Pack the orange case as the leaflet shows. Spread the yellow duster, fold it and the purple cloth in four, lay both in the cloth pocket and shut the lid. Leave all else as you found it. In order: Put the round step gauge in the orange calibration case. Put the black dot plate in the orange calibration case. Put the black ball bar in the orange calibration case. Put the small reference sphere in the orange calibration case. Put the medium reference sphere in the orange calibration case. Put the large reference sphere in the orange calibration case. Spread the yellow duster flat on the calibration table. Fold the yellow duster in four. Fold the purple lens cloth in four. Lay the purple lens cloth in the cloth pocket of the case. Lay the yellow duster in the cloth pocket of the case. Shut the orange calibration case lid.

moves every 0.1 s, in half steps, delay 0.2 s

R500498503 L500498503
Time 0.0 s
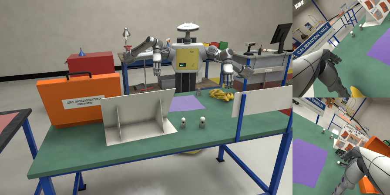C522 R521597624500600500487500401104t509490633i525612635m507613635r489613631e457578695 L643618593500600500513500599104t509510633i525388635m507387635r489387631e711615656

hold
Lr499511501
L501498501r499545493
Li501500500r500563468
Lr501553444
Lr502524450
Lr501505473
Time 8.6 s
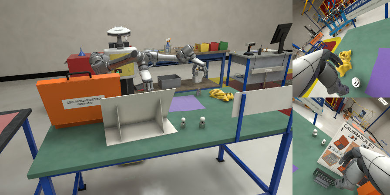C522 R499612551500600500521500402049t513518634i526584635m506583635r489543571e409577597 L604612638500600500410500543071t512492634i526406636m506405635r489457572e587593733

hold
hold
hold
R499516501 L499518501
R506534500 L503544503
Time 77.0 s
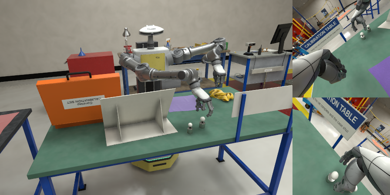C522 R580630506500600500553500415069t512508634i525593635m506593635r489543571e491582573 L625616582500600500479500598000t518454634i526444636m507445634r489455565e659556688

R492496500 L494498500
hold
hold
hold
R496514501t500502500i500498500m500498500
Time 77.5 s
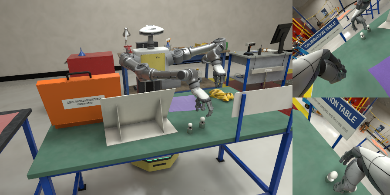C522 R579629506500600500553500415069t512508634i525593635m506593635r489543571e491582573 L624616582500600500479500598000t518454634i526444636m507445634r489455565e659557688

R494530500t501505500i500495500m500495500
R494540500i500495500
R496538501t501504500i500495500m500495500
R496534504t501504500i500495500m500495500
R497528503t501504500i500495500m500495500
R497516503t501504500i500495500m500495500
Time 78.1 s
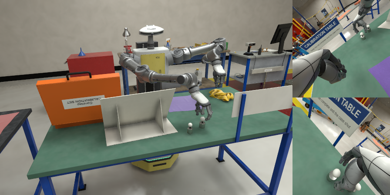C522 R579638505500600500553500415058t512513634i525587635m506588635r489543571e491586573 L624616582500600500479500598000t518454634i526444636m507445634r489455565e659557688

Rt501504500i500495500m500495500
Rt501504500i500495500m500495500
Rt501504500i500495500m500495500
Rt501504500i500495500m500495500
R497498503t501504500i500495500m500495500
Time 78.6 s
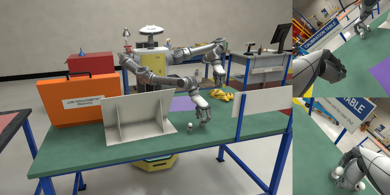C522 R579641505500600500553500415045t513519634i525580635m506580635r489543571e491587574 L624616582500600500479500598000t518454634i526444636m507445634r489455565e659557688

Rt501504500i500495500m500495500
Rt501504500i500495500m500495500
Rt501504500i500495500m500495500
Rt501504500i500495500m500495500
Rt501504500i500495500m500495500
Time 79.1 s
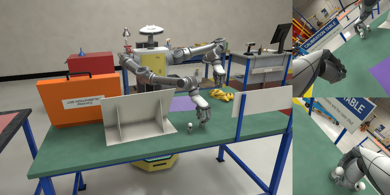C522 R579641505500600500553500415030t514526634i525571635m506572635r489543571e491588574 L624616582500600500479500598000t518454634i526444636m507445634r489455565e659557688

Rt501504500i500499500m500495500
Rt500499500m500495500
Rt501508498i499494498m500497498r500500499
Rt501517496i499490497m500494497r500500497
Rt502518495
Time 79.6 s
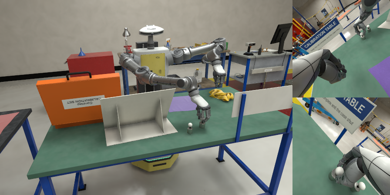C522 R579641505500600500553500415024t515527634i526569636m506566636r489543571e491588574 L624616582500600500479500598000t518454634i526444636m507445634r489455565e659557688

R496496504t501516496m500494497r500500497
R497494506t501516496i498490497m500493497r500500497
Rt501516496i498489497r500500497
Rt501517495r500500497
Rt501517495m500492497r500501497
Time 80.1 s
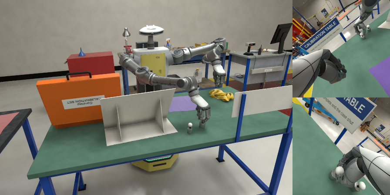C522 R579641506500600500553500415020t515530634i526568635m507566635r489544567e491588574 L624616582500600500479500598000t518454634i526444636m507445634r489455565e659557688

Rt501518495r500501497
R496484504t501518495r500501497 Lt500501500i500499500m500497500
R496464504t501519494i498488496m499492496 Lt497515502i503486502m500484502r500501502
R496442501t502519494r500501498 Lt495530501i501471501m501471502r500501505
R496426501t502521494m499491496e507468501 Lt495529500i501471500m500471500r500501505
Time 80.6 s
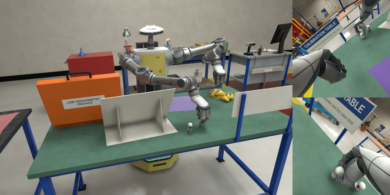C522 R579640506500600500553500415020t515530634i526567636m507566635r489545562e490586573 L624616582500600500479500598000t518455634i526443636m507443634r489455566e659557688

R494412506t502522493i497487496m500491496r500502499e503466500 Lt496522499i498484499m500480499
R490400513t502522493e496456496 Li498490499m499490499
R479408533t502521493 L489498492m500496500r500500501
R462436564t502521493i497486495 L474500472499504499500
R444472588t502521493 L456500448499508499500
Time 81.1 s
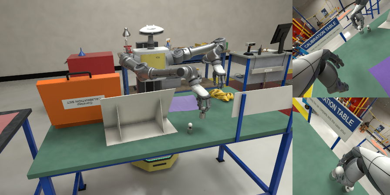C522 R578620507500600500553500415019t515531634i526568636m507565635r489547560e487577571 L624616582500600500479500598062t512489634i526412636m507410635r489457571e659557687

R435492596t502521494 L442502425500510500500
R432498596t502521493e415522483 L432502413500512500500e491546384
R430500594t502521493 L428502408500514500500e481540380
R418500579504504501500t502521493 L426500407499514499500
R403498555504508501500t502521494 L426500407499514499500
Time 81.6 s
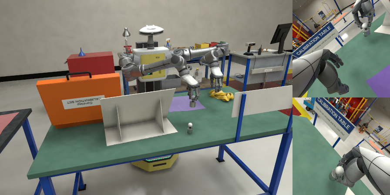C522 R564614528501600498552498415018t515531634i526567636m507565634r489547560e463581565 L612617565500600500487500599064t512490634i526409636m507409635r489457572e658567663

R390500531504512501500t501521494 L426502407499514499500
R384500517504514501500t501521494 L426502407497514500500
R384500512503516503500t501521493e405512510 L426502407497514500500
R383498510503516503500t501521493e404510514 L428502408497514500500
R383500510501514501500t501521493 L428502405497514500500e432512407
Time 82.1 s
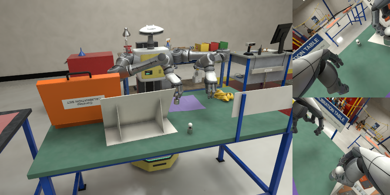C522 R538615539501600499545499411018t515531634i526567636m507565634r489547560e438582565 L594618541500600501500499600064t512490634i526409636m507409635r489457572e647574635

R383500510501514501500t501521493 L428504405497514500500e423514410
R384498509501516501500t501521493 L428498405496514499500e419508414
R383500510501516501500t501520493 L428502408497514500500
R385500510501516501500t501520494 L429502407497514500500
R390500509503514500500t501520494 L429502407497514500500
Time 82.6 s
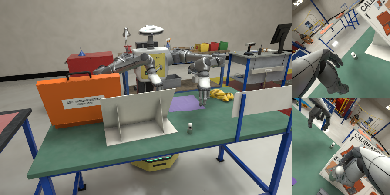C522 R509615540501600499532499405018t515532634i526567636m507565634r489547560e412582573 L576619516500600501513499599064t512490634i526409636m507409635r489457572e628576612

R404498509503512500500t501521494 L435512413496512499500
R428498507501510501500t501521493m500492497 L442528420496510499500
R456498507t501521493e473502521 L457544441497508500500
R483498503t501521493 L480552469e448526479
R497496503t501521493 L499542490
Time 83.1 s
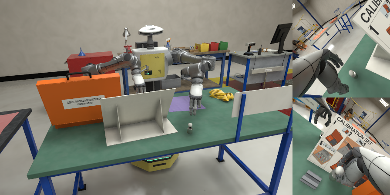C522 R485616542501600500522499402018t515531634i526567636m507564635r489547560e394580583 L559623493500600501524499597064t512490634i526409636m507409635r489457572e603579597

Rt501521493 L506518500494500500500
Rt501520493
Rt501520493i497486495
Rt501520493
Rt501521494
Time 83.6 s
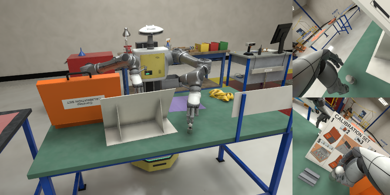C522 R484616542500600500522500402018t515531633i526567636m507564635r489547560e394579583 L557630490500600500525500597064t512490634i526409636m507409635r489457572e601582596

Rt501521494
R507496501t501521494 L506498506
Rt501521494 L506498506
Rt501521493
Rt501521493
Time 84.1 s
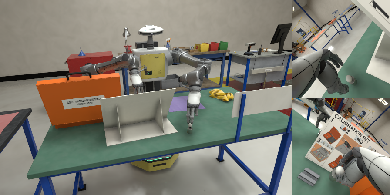C522 R485616542500600500522500402018t515531634i526567636m507564635r489547560e394580583 L557630491500600499525501597064t512490634i526409636m507409635r489457572e602582597

Rt501521493
Rt501521493 Li500499500
R503496503t501521493 L501506504t501496500i500503500m500504500
Rt501521493 L501520507501500501500i500504500m500505500
Rt501520493 L501534507t501496500m500505500
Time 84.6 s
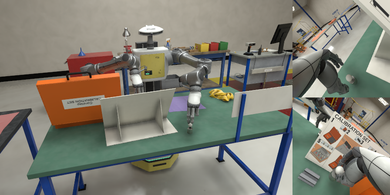C522 R485616542500600500522500402018t515532634i526567636m507564635r489547560e394580583 L558631491500600499525501597063t512489634i526409636m507410635r489457572e602582597

Rt501520494 L501538507t501496500i500504500m500505500
Rt501521494 L501536504i500505500m500505500
Rt501521494 L501530504t501496500i500506500m500505500
Rt501521493 L501520504t501496500i500506500m500505500
Rt501521493 L500508506t501496500i500507500m500505500
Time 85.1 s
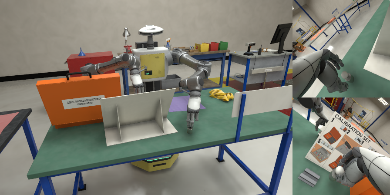C522 R485616542500600500522500402018t515531634i526567636m507564635r489547560e394580583 L558640491500600500525500597049t513483634i526417636m507418635r489457572e602588597

Rt501521493 Lt501496500i500507500m500505500
Rt501521493 Lt501495500i500507500m500505500
Rt501521493 Lt501495500i500507500m500505500
Rt501520493 Lt501495500i500507500m500505500
Rt501520493 Lt501495500i500507500m500505500
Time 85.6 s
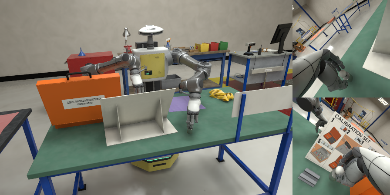C522 R485616542500600500522500402018t515532634i526567636m507564635r489547560e394580583 L557641491500600500525500597035t514477634i526427636m507425635r489457572e602589597

Rt501520493 Lt501495500i500507499m500505500
Rt501521494m499493497 Lt501495500m500505500
Rt501521494 Lt501495500i500501499m500505500
Rt501521494 Lt500499500m500505500
Rt501520494 Lt500499500i499501500m500501500
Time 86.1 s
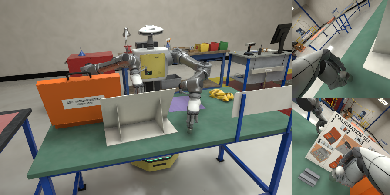C522 R485616542500600500522500402018t515531634i526567636m506564635r489547560e394580583 L557641491500600500525500597020t515471634i526435636m507433635r489457572e602589597

Rt500521493 Lt501491498i499506499m500504498r500500499
Rt500521493 Lt502483496i498509498m499506497r500500497
Rt500520493 Lt502483495m499507496
Rt500520493 Lt501483495i498509497m500508496r500500497
Rt500520494 Lt501484496i498510497m500508497r500500497
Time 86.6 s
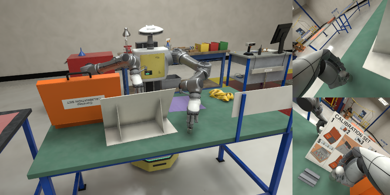C522 R485616542500600500522500402018t516532634i526568636m506564635r489547560e394580583 L558641491500600500525500597016t515468634i526435636m506435635r489457569e602589597

Rt500520494 Lt501484496r500500497
Rt500520494 Lt501484496r500500497
Rt500520494 L500496503t501484495r500499497
Rt500520493 Lt501484495r500499497
Rt500520493 Lt501484495r500499497
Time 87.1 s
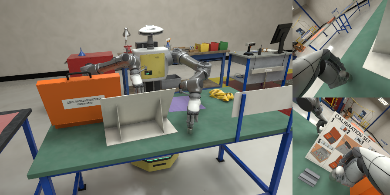C522 R485616542500600500522500402018t515531634i526567636m506564635r489547560e394580583 L558641491500600500525500597016t515468634i526436636m507436635r489456564e602589597

Rt500520494 Lt501484495
Rt500520494 Lt501484496r500499498
R507496504t499520494 L501490504t501484496
R525492508500502500500t499520494 L501472504t500484496r500498499
R548486514t499520493 L501450504t500483495i499509497m500507497
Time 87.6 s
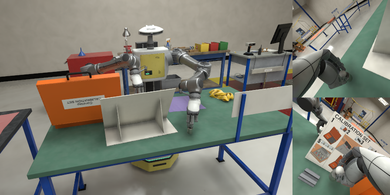C522 R485616542500600500522500402018t515531634i526567636m506564635r489547560e395580583 L557641491500600500525500597016t515468634i525436636m507436635r489455561e602588597

R572480518t499520493 L503432503t500483495
R582478520t499520493 L504420504t501481494i498510496
R575480518t499520494 L504404510t501479493i498511496m499509496e501444499
R554484514t499520494i498485495 L507402527500496500500t501477493
R527490510t499520494 L520422559500490500500t501478493i498512496
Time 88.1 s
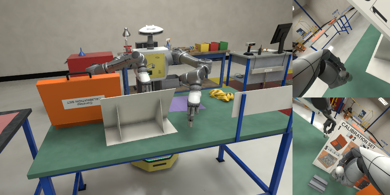C522 R501613545500600500521500402018t515531633i526567636m506564635r489547560e410579574 L558625492500600500525500597016t515468634i526436636m507436635r489453560e603579597

Rt499520494 L531456590501484499500t501478493m500509496
Rt499520493i497486495 L540480607503480500500t500479493
R503496503t499520494 L540490610501480501500t500479493
Rt499520494 L540494610503480500500t500479493
Rt499520494 L540496613503480500500t500479493e572494561
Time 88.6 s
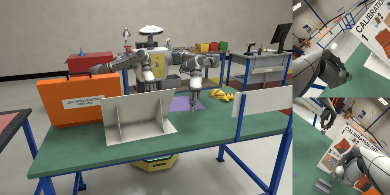C522 R505612546500600500521500402018t515532633i527567636m506564635r489547560e414578572 L565613512500600499512501599015t516467634i527436636m506436635r489453560e623574609

Rt499520494e501508499 L539494612503480500500t500479493e564486561
Rt498520494 L539492612503480500500t500479493
Rt498520494 L539496612503480500500t500479493
Rt498520494 L540492610503480500500t500479493
Rt498520494i497485495m501494498 L537494607503480500500t500479493
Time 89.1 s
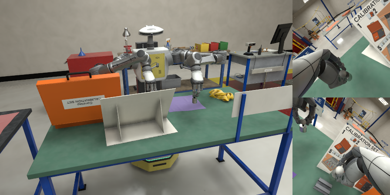C522 R505612546500600500521500402018t515532634i526567636m506564635r489547560e414579572 L574612537500600499496501600015t516467634i527436636m506436635r489453560e638572622

Rt498520494 L534494599504482501500t500479493
Rt498520494 L527494581504486501500t500479493
Rt498520493 L519496558504490499500t500479493
Rt498520493 L510498530t500479493i496513495
Rt498520493 L501498510t500479493
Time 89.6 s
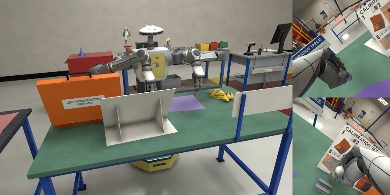C522 R505612546500600500521500402018t515532634i527567636m507564635r489547560e414579572 L582611562500600499480501598015t516467634i527436636m506436635r489453560e650569641

Rt498520494 Lt500479493
Rt498520494 Lt500479493
Rt498520494 Lt500479493
Rt498520494 L500496503500498500500t500479493
R497496503t498520494 L497498503t500479493
R494496503t498520494 L496500501t499479493
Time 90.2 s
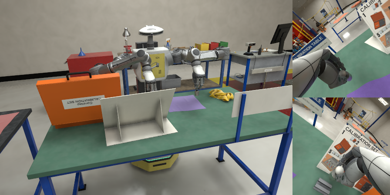C522 R505612546500600500521500402018t515531634i527567636m507564635r489547560e414579572 L583611563500600500479500598015t516467634i526436636m506436635r489453560e650569641

Rt498520494 Lt499479493
Rt498520493 Lt499479493
Rt498520493 Lt499479493
Rt498520494 Lt499479493
Rt498520494 Lt499479493 B499498500
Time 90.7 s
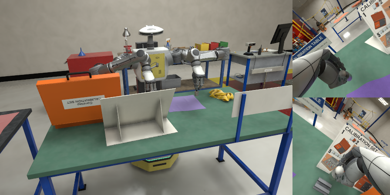C522 R504612546500600500521500402018t515532634i527567636m507564635r489547560e413579572 L582611563500600500478500598015t516467634i526436636m506436635r489453560e650569641

Rt499520494 Lt499479493 B497493500
Rt499520494 Lt499479493 B493487500
Rt499520494 Lt499479493 B489479500
Rt499520494 Lt499479493 B485472500
Rt499520494 Lt498479493 B482466500
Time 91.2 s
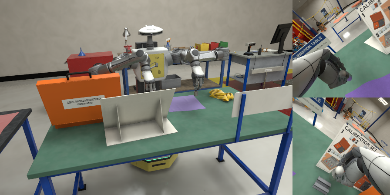C522 R501612547500600500521500402018t515532634i527567636m507564635r489547560e408579574 L579612564500600501478499598015t516467634i526436636m506436635r489453560e645569642

Rt499520494 Lt498479493 B478460500
Rt499520494 Lt498479493 B475454500
Rt499520494 Lt498479493 B473449501
Rt499520494 Lt498479493 B471445501
Rt499520494 Lt498479493 B468441500
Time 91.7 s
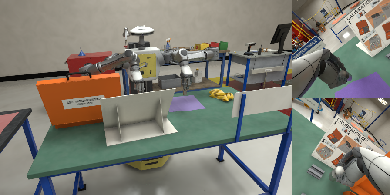C522 R479612553500600500521500402018t515532634i527567636m507564635r489547560e385579580 L558612570500600500478499598015t516467634i526436636m506436635r489453560e622569649

Rt499520494 Lt498479493 B466437500
Rt499520493 Lt498479493 B465435500
Rt499520493 Lt498479493 B465433500
Rt499520494 Lt498479493m500508497 B464432500
R499496501t499520494 Lt497479493 B464432500
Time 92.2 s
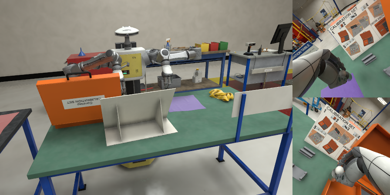C522 R445612563500600500521500402018t515532634i527567636m507564635r489547560e350579590 L523611580500600500478500598015t516467634i526436636m506436635r489453560e587569659

Rt499520494 Lt497479493 B464433500
Rt499520494 Lt497479493 B465435500
Rt499520494 Lt497479493 B466437501
Rt499520494 Lt497479493 B468440501
Rt499520494 Lt497479493 B470443500
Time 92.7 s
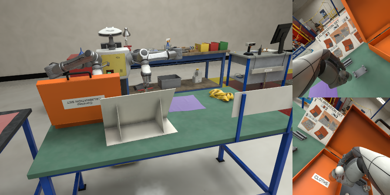C522 R408612573500600500521500402018t515532634i527567636m507564635r489547560e314579600 L486611591500600500478500598015t516467634i526436636m507436636r489453560e550569669

Rt499520494 Lt497479493 B472447500
Rt499520493 Lt497479493 B475452500
Rt499520493 Lt497479493 B478458500
Rt499520494 Lt497479493 B481465500
Rt499520494 Lt497479493 B484471500
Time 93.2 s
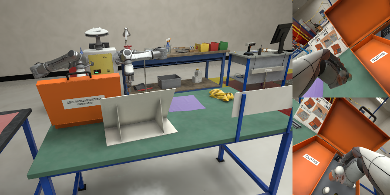C522 R378612582500600500521500402018t515532634i527567636m507564635r489547560e285579608 L456611599500600500478500598015t516467634i526436636m507436636r489453560e522569677

Rt499520494 Lt496479493 B488477500
Rt499520494 Lt496479493 B491484500
Rt499520494 Lt496479493 B495491500
Rt499520493 Lt496479493
Rt499520493 Lt496479493
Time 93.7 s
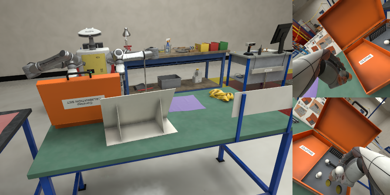C522 R365612585500600500521500402018t515532634i527567636m507564635r489547560e274579611 L443611603500600500478500598015t516467634i526436636m507436636r489453560e510569680

Rt499520493 Lt496479493
Rt499520494 Lt496479493
Rt499520494 Lt496479493
Rt499520494 Lt496480493
Rt499520494 Lt496480493
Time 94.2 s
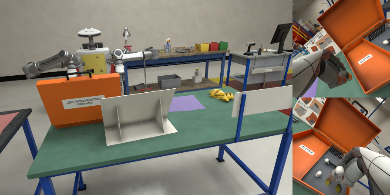C522 R365612585500600500521500402018t515531634i527567636m507564635r489547560e274579611 L443612603500600500478500598015t516467634i526436636m507436636r489453560e510569680

Rt499520494 Lt496479493i498513495
Rt499520494 Lt495479493
Rt499520493 Lt495479493
R496498501t499520493 Lt495479493
R482504499499492499500t499520493 Lt495479493
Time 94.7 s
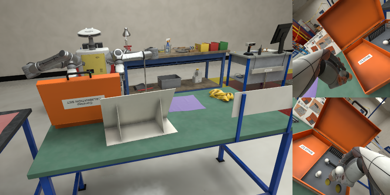C522 R365612585500600500521500402018t515532634i527567636m507564635r489547560e274579611 L443612603500600500478500598015t516468634i527437636m507436635r489453560e510569680

R463512494499484496500t499520494 Lt495479493
R438522489499476493500t499520494 Lt495479493
R422532485499470493500t499520494 Lt495479493
R418540483499468493500t499520494 Lt495479493
R425544485499470493500t499520494 Lt495479493
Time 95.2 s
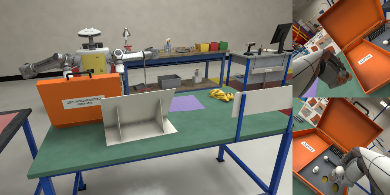C522 R357615583503600499533498406018t515531634i527567636m507564635r489547560e264581616 L443612603500600500478500598015t516468634i527437636m507436635r489453560e510569680

R450544490499480496500t499520493 Lt495479493
R476540496500490497500t499520493 Lt495479493
R494524500t499520494 Lt495479493
Rt499520494 Lt495479493
Rt499520494 Lt495479493
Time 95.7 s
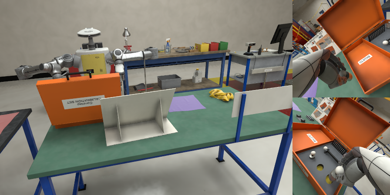C522 R344627580507600500550496414017t515532634i527567636m507564635r489547560e245587630 L443612603500600500478500598015t516468634i527437636m507436635r489453560e510569680

Rt500520494 Lt495479493
R499498504t500520494 Lt495479493
R499512504499500499500t500520493 Lt495479493
R499526504497502497500t500520493 Lt495479493
R499528504t500520494 Lt495479493
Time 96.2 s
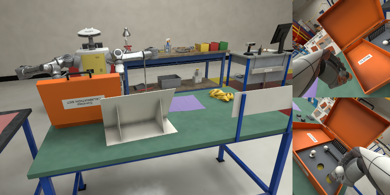C522 R344628580507600499550496413017t515532634i527567636m507564635r489547560e245588630 L443611603500600500478500598015t516468634i527437636m507436635r489453560e510569680

R499522504499500499500t500520494 Lt495479493
R500516503t500520494 Lt495479493
R500518503t500520494 Lt495479493
R501518501t500520493 Lt495479493
R500520503t500519494 Lt495479493
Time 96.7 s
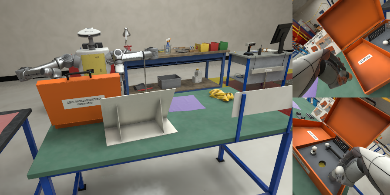C522 R344635580508600498550494413016t516532634i526566636m507563635r489547560e244591632 L443611603500600500478500598015t516468634i527437636m507436635r489453560e510569680

R500512503t499518494i497484494m499494498 Lt495479493
R500504503t499515495 Lt495479493
Rt498515496i497485495 Lt495479493
Rt498516495 Lt495479493
Rt498516495i497485495 Lt495479493
